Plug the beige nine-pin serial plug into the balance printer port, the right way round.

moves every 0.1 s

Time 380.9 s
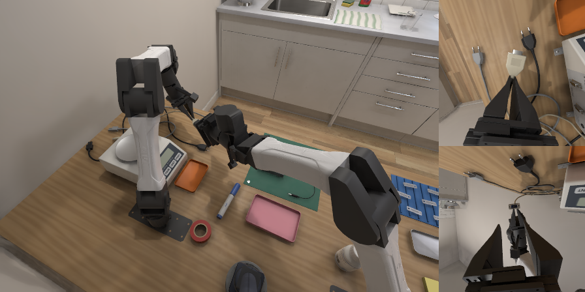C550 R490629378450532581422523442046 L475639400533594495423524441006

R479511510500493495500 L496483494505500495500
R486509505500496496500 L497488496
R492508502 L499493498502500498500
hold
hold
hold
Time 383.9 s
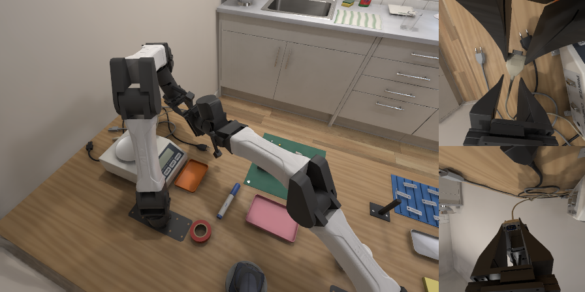C550 R478634392449535579422520441030 L473636398536593497424528442031

R500506501497501503500 L500491500503500498500
R500501501494503510500 L498483500504501497500
R500498501492504515500 L497477498507502497500
R501496501491504517500 L496476497509502496500
R502492501492504518500 L497478496510502495500
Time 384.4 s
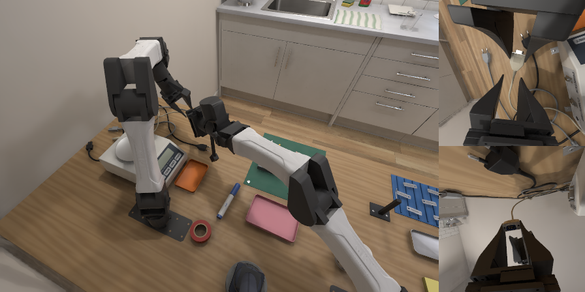C550 R478637391448536577417499444030 L472629398540592504424535446031

R501483502493505519500 L497485494510502494500
R500474503495505520500 L498491494511503493500
R499470503496505521500 L498494495511503493500
R499472502496504521500 L499495496512503493500
R499476502495504520500 L499495495512503493500
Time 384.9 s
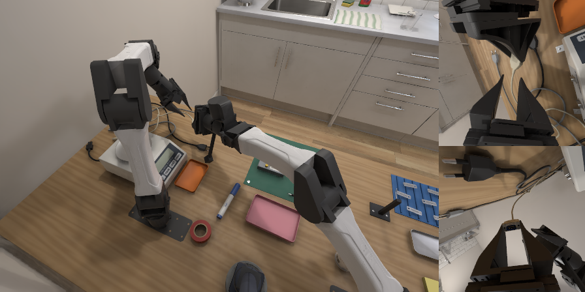C550 R479635392445532577417467454030 L472627396550585517426551456031

R500480502494504519500 L499496494512503494500
R501483502493505519500 L498497495512503494500
R501483502493505519500 L499498495512503494500
R501481502494505519500 L499497496512502493500
R501479502494504519500 L499497495512502493500
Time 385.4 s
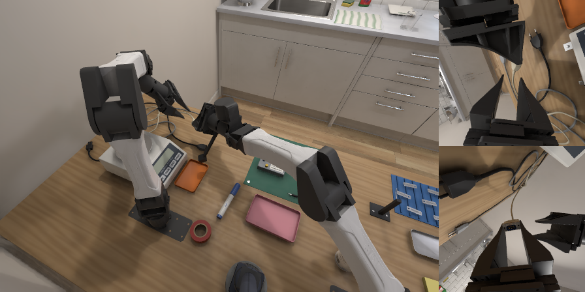C550 R479635392443529577427440468030 L471626393559576529431565470031

R501478502495504519500 L499497495512503494500
R501478502496504516500 L499498495510503495500
hold
R501480501502501506500
L500497499502500499500
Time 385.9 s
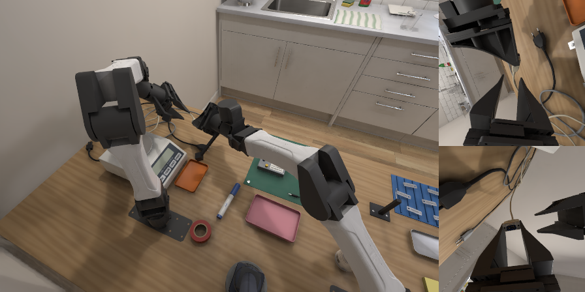C550 R479634392442526578435427477030 L471626392563570534433571478031

R501481502
hold
hold
L503507503499500498500
L507515506498499497500
L509521507496499497500
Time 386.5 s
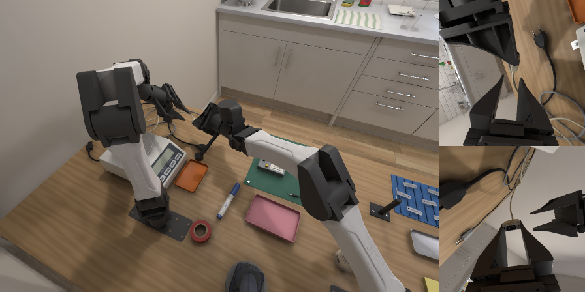C550 R479634392442526577435427477030 L472629394564569534435572477031

L512522505496500497500
L514522504
L515520503497500499500
L515517502
L513514501
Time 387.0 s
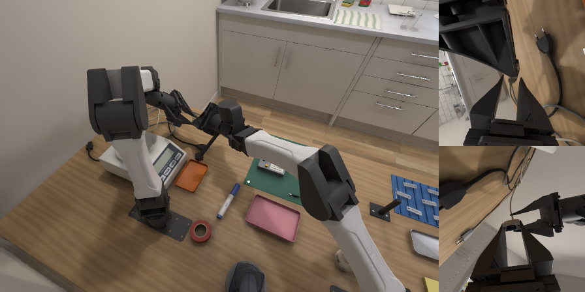C550 R479634392442526577435427477030 L478637396566568532436573475031

L508511500
hold
hold
hold
L501505499499500500468
hold
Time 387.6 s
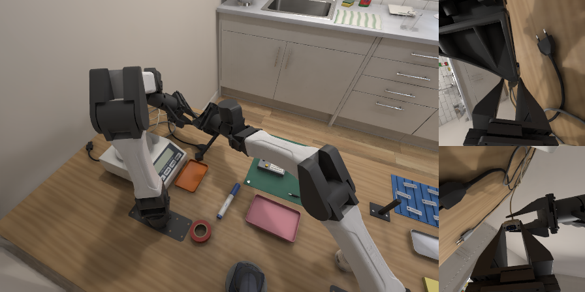C550 R479634392442526577435427477030 L479638396566568532436573475016

hold
hold
R501480502503500503500
hold
hold
R501481502503500503515
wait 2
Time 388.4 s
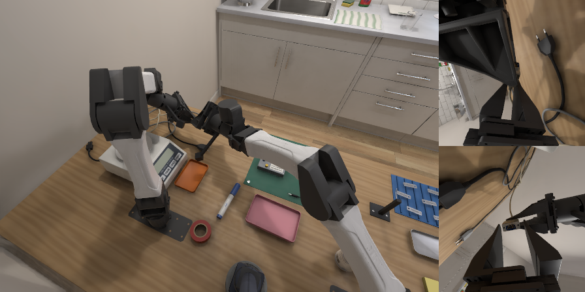C550 R479634392442526578435427476045 L479638396566568532436573475014

R501481502
R506481494503500502500
R516481480504500499500
R522482473507499496500 L498505500499502504500
R519481478512497492500 L494506503500508509500
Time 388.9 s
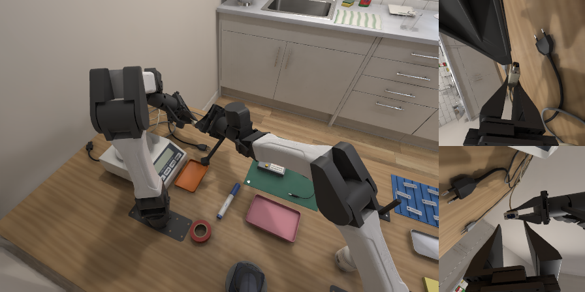C550 R484631384442524578433432472045 L479639396564570531434571476014

R511481485516496490500 L491506506501512513500
R506483489517496489500 L490504509502514515500
R503485490516496489500 L489504507502514516500
R501485493517496489500 L489506506502515516500
R499483495518496490500 L488507505502515516500
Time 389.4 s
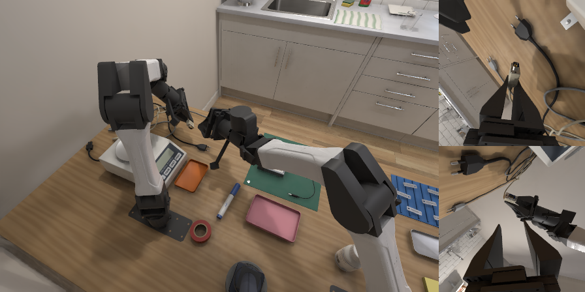C550 R486627381441515579424456452045 L473642398550584520415552495014

R498482496518496490500 L488507505501514516500
R496485497517496490500 L488507505501514516500
R495491499517495489500 L488507505501514516500
R494492501517495489500 L488506505502515515500
R493493503518495489500 L487506505502515516500
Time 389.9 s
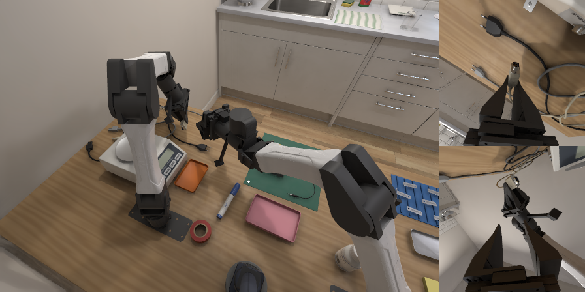C550 R485622380437505577423486438045 L467645400530594512406528516014

R491497504518495489500 L486507505501514516500
R489501505517495489500 L486508504501514516500
R488503505516495489500 L485509500501514515500
R488502505516495489500 L483510493502514515500
R488500506517495489500 L482511486502511512500
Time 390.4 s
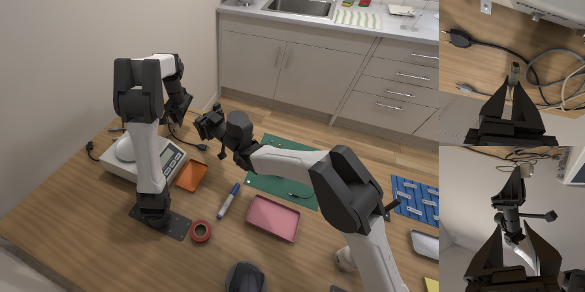C550 R481622383431496573428518433045 L459649399508599509407504537014

R488499507517495489500 L484505482501506507500
R488500507517495489500 L489498487502503503500
R488501507517495489500 L494495495
R489502508517496489500 L496496499503500501500
R490503509517496489500
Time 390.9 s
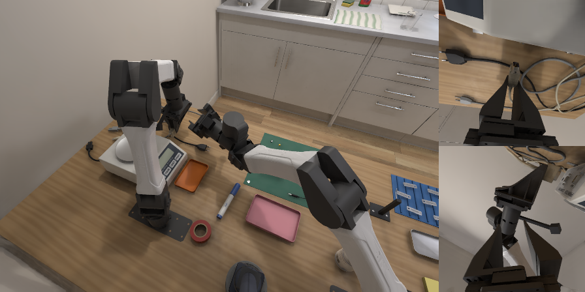C550 R478621387426490566438549438045 L456650394504599510409500541014

R492503507514497491500 L497498499
R493503503508497495500
R497502502
hold
hold
L495498498502500501500
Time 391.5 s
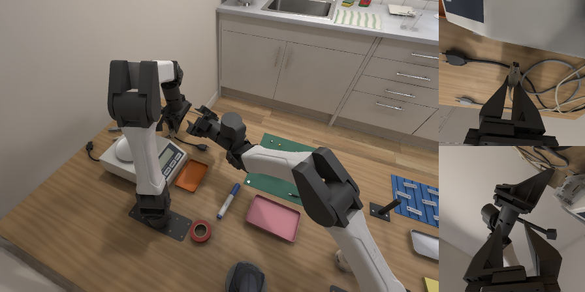C550 R476621388423489563443558442045 L456651394504599509409500541014

L493499493502501502500
L492500490
L493500491
L493499493
L493498494
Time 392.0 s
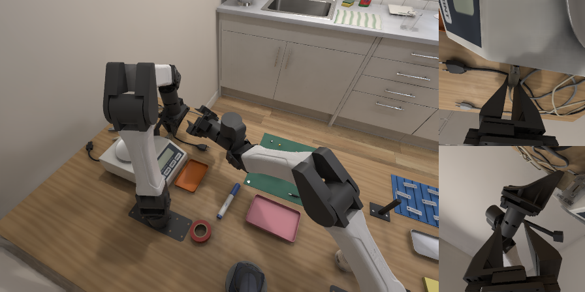C550 R476621388423489563443558442045 L454652389503600509409499542014

L495498496
L497498498501500501500
L498497500
hold
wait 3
L498496500502500500500
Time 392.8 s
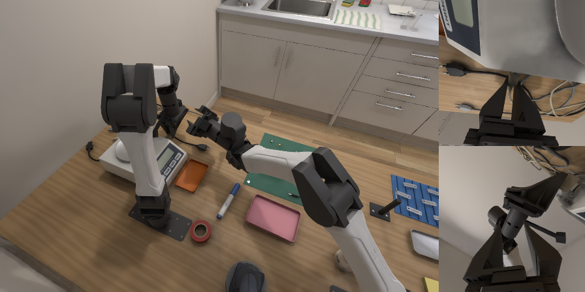C550 R476621388423489563443558442045 L453652388503600509409499541014

L499496499
L499496498502500499500
L498497498501500499500
L497497494499500500500
L495497490497500501500
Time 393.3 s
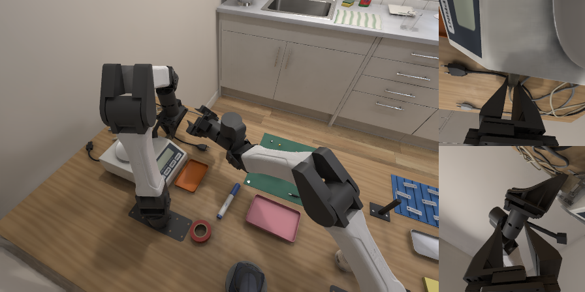C550 R476621388423489563443558442045 L453652387504599509409500541014

L494497485495500502500
L494497481493500502500
L494497481
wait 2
L491497471489499504500
L489496460484499505500
L487495449480499505500
L484494439475499506500
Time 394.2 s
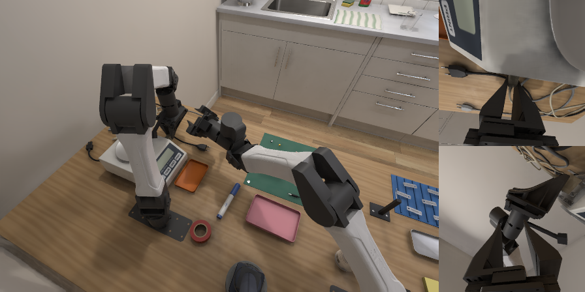C550 R476621388423489563443558442045 L453652386504600508409500541014

L482492429471498507500
L481490418466498508500
L478487409461498510500
L476484399457499510500
L474480390452499511500
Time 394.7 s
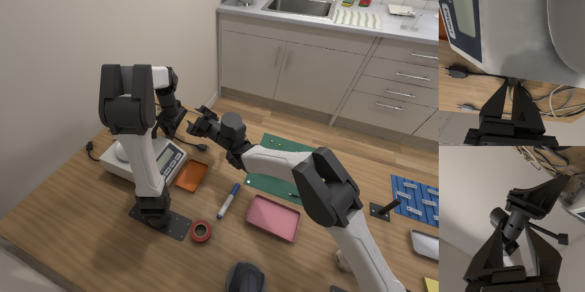C550 R476621388423489563443558442045 L452652385503600507409500542014

L472476381448499512500
L471471374444499513500
L469468366440499514500
L469468364439499514500
L470467367440499514500
L472470375444499513500
L474474384449499512500
L476479392453498511500
L478483400456498510500
L479486410460498509500
L481489419465498509500
L483491429469498508500
L485494439473498507500
L487495448478498506500
L490496458482498505500
L492497468486498504500
L494498478490498503500
L496497488494498502500
L498496497499499501500
L501496507503499500500
L502495516506499499500
L503494521508499498500
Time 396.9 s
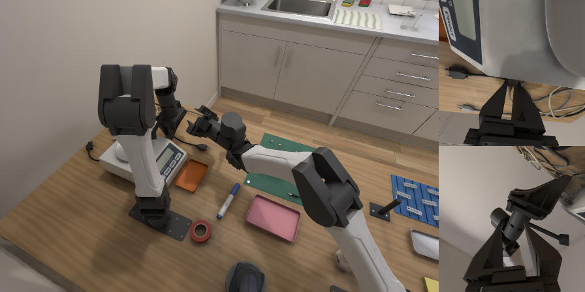C550 R476621388423489563443558442045 L453652386504599510409500542014

L504494522509499498500
L501495513505499499500
L498496503501498501500
L499496501500499501500
hold
hold
L500496501500499500524
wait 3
